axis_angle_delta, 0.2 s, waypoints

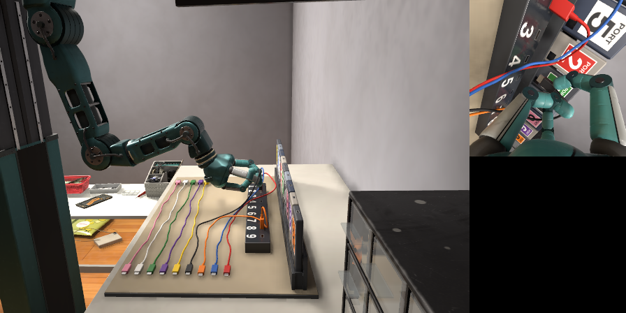R 599 59 88, 90 18 -40, 39 7 92, 27, tips 0 29 107, 16 9 136, -15 9 136. Base. Camera 759 -858 436, -23 93 -27, 97 24 -3

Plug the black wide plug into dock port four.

position: 0.6 0.0 -2.5; rotation: -1.00 0.04 -0.05 0.7; gripper: 1.1; thumb: 0.0 0.0 0.1; index: -2.4 -1.4 -2.3; middle: 2.4 -1.4 -2.3
base: 0.0 0.0 0.0
